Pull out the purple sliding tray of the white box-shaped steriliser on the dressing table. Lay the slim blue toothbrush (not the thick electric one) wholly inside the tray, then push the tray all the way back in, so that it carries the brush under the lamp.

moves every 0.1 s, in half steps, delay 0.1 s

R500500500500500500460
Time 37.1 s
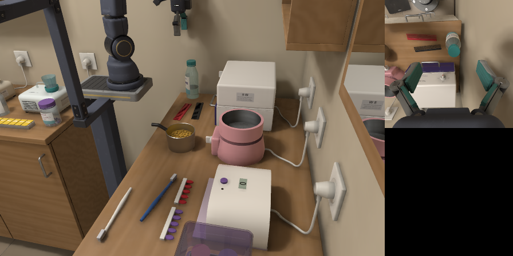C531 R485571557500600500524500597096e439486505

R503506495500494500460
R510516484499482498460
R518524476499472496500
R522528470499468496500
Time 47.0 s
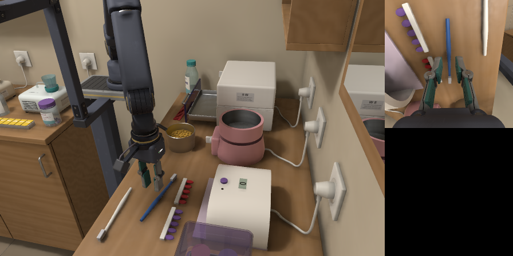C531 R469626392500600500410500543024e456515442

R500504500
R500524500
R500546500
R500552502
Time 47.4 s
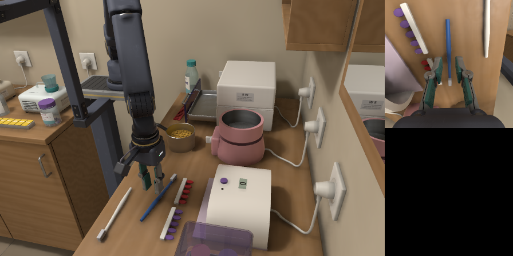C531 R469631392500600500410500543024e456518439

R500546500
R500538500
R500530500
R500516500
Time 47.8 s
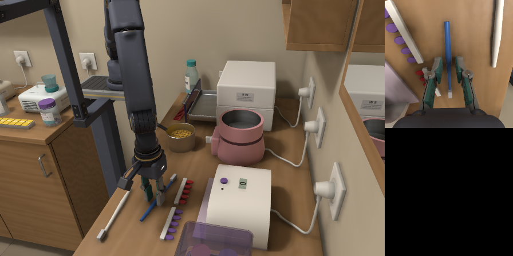C531 R469639392500600500410500543024e457523436

hold
hold
R500500500500500500476
hold
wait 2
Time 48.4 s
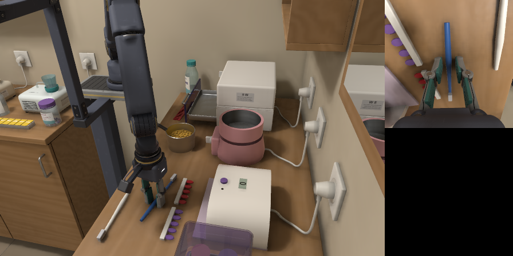C531 R469640392500600500410500543024e457524435

hold
hold
hold
hold
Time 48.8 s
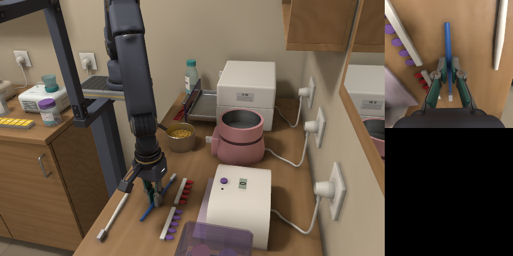C531 R469640392500600500410500543008e457524435

hold
hold
hold
hold
R500472500
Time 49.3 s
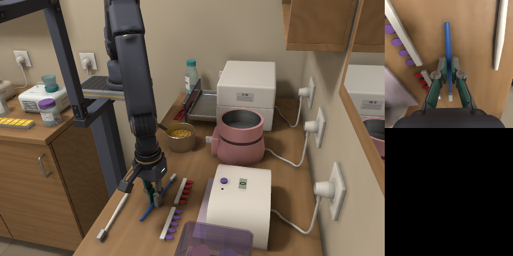C531 R469640392500600500410500543008e457524435

R500444500
R500420500
R501408502
R504404511e496446550
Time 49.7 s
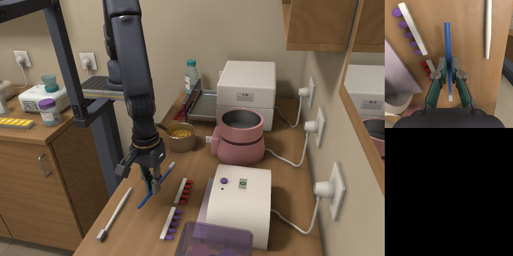C531 R469624392500600499410500543008e455514442

R508410525
R518432556502498500500
R527460585502496500500
R532484600500494500500
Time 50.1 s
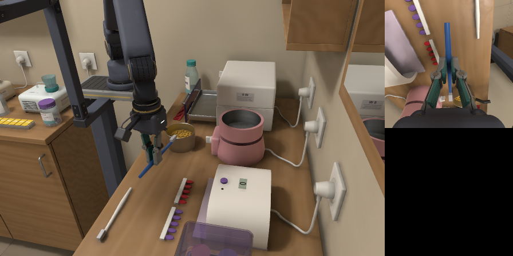C531 R472609403500600499409500542008e455502456

R534498605502494500500
R534504607502496500500
R534502607502496500500
R534502605502494500500
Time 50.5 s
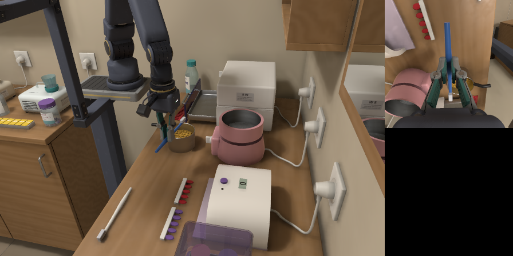C531 R479609427500600499408500538008e455495469

R534502605502494499500
R534502607502496499500
R534502605502496500500
R534502605500494500500
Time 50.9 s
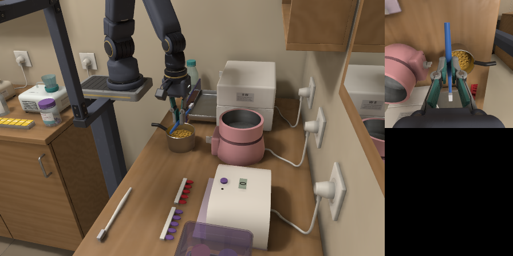C531 R487610450500600499406500535008e456492480

R534502605500494500500
R533502604502496500500
R534502607502496499500
R534504607502494499500
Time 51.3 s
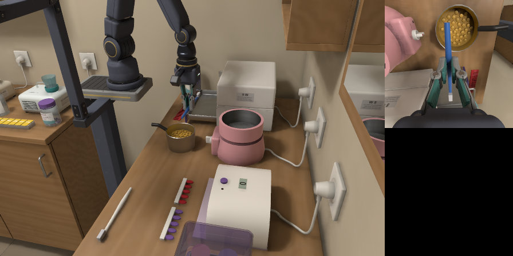C531 R494610473500600499405500531008e457490489

R536502605502494499500
R536502605502496500500
R534502607502496500500
R534504607502494499500
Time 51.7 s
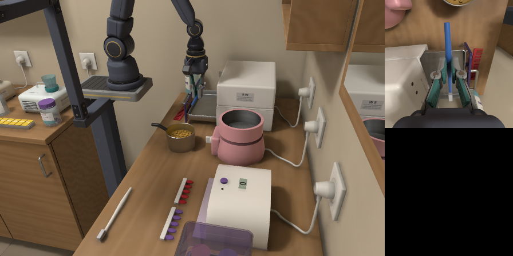C531 R501610496500600499404500527008e461491496

R535510603502494499500
R530530588502496500500
R525552568502498500500e565532538
R515558539502498499500
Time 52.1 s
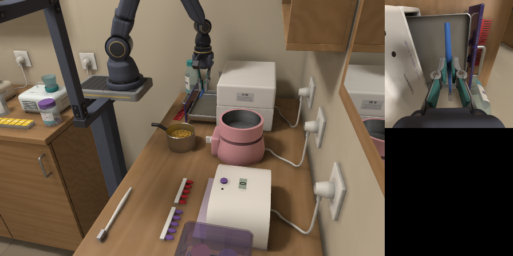C531 R507617515499600499403500524008e471495505

R507552514
R503530503
R502510500
hold
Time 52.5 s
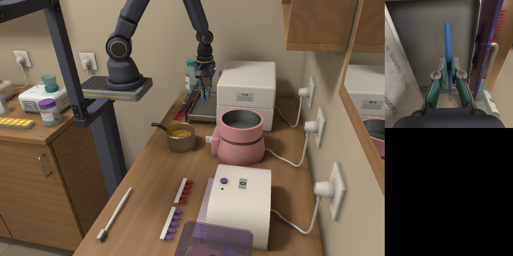C531 R508624517500600500403500524008e478499507

hold
R500520500
R500540500
R500542500
R500534500
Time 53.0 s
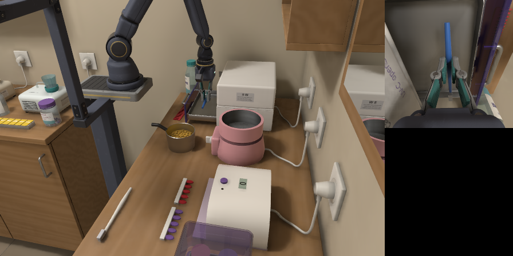C531 R508630517500600500403500524008e484504509

R500526500
R500520500500500500514
R500512500
hold
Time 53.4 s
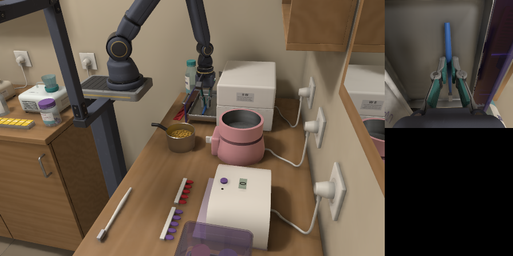C531 R508635517500600500403500524008e487507510

hold
hold
hold
hold
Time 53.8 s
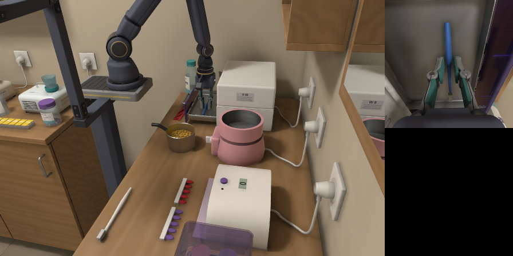C531 R508635517500600500403500524022e487507510

hold
R500474500
R500444500
R498422500
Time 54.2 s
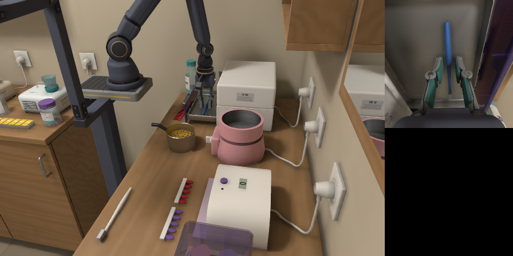C531 R507631517500600500403500524022e482503508

R493412504501500502500
R466424514502500509500
R436446528503500515500
R415474539504500519500
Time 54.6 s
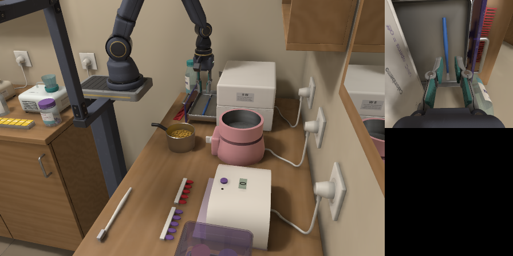C531 R504616519498600501403498524022e470495505

R403496543505500522500
R403512543507500522500
R413526539506500520500
R438550528505500514500
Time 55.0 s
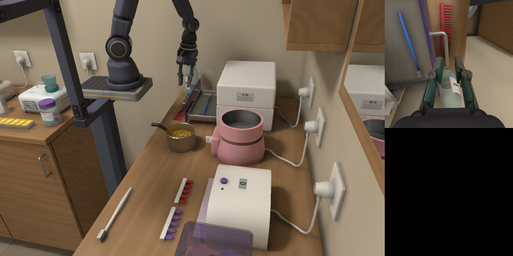C531 R485614527483599504404483523022e464492506

R465570516504500509500
R488576505501500504500
R506568499500500498500
R524540495499500494500
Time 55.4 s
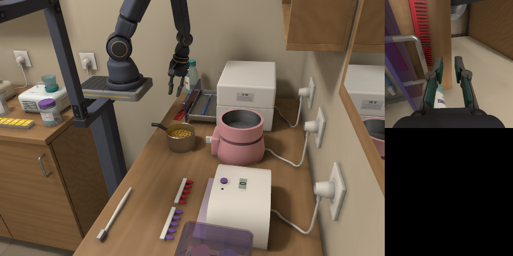C531 R476629531477597505406476523022e482503512

R537514490498500491500
R548502487496500489500
R559500485497500487500
R563498484495500485500
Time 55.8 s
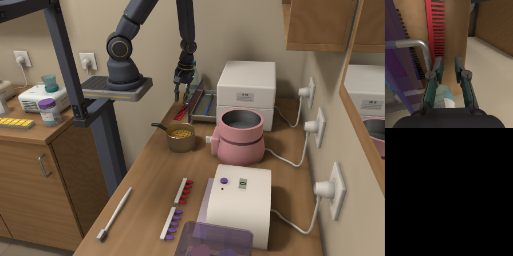C531 R483633529482598504404482523022e483504513

R566498483496500483500
R568500483496500483500
R563500484495500485500
R552500488496500489500
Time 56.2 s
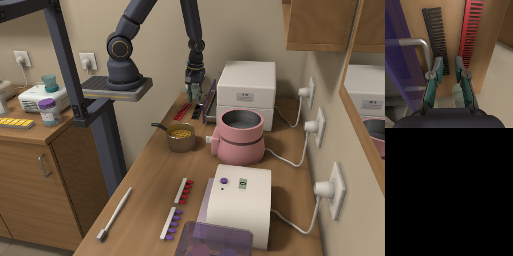C531 R499633525495600501403495524022e483504514

R540500489498500493500
R529500492499500496500
R522500495e503502503
R511500496
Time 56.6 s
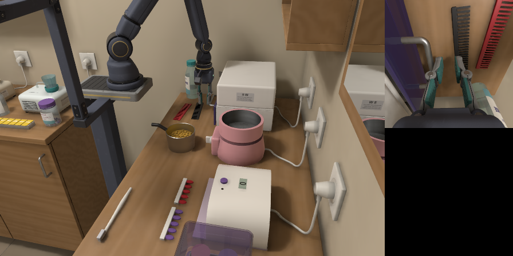C531 R507633523500600500403500524021e485505514

hold
hold
hold
R485488505
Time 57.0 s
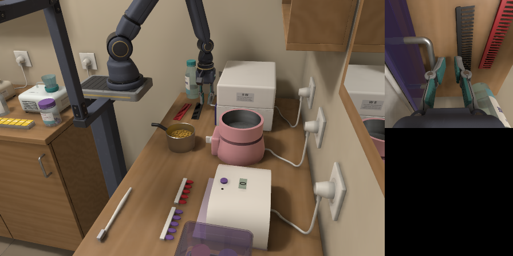C531 R508633523500600500403500523020e485505514

R467470509500500500540
R463444510500500500540
R471422508500500500540
R478410505500500500540
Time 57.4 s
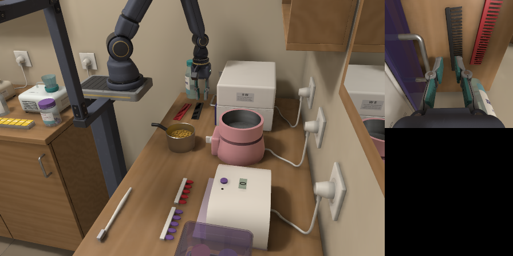C531 R502623525500600500403500524023e472497512

R483410504500500502540
R489426504500500502540
R493448502500500502539
R496474501
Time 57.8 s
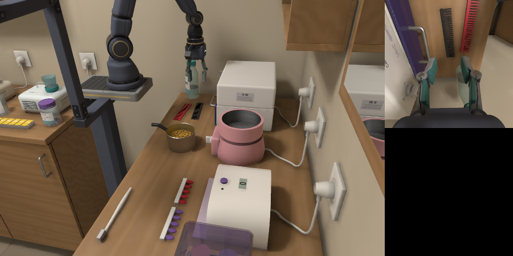C531 R499607525501600500403501524049e458490508

hold
hold
hold
hold
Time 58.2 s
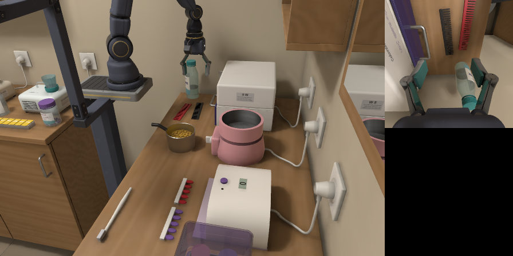C531 R499604525500600500403500524080e455489507

hold
hold
hold
hold
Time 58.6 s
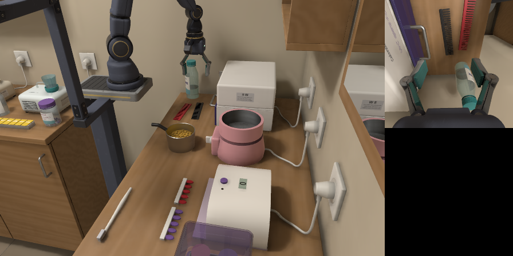C531 R499604525500600500403500524080e455489507

hold
hold
hold
hold
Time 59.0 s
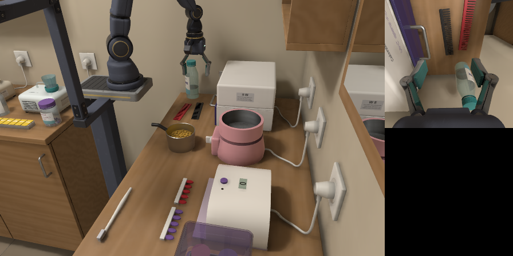C531 R499604525500600500403500524080e455489507

done
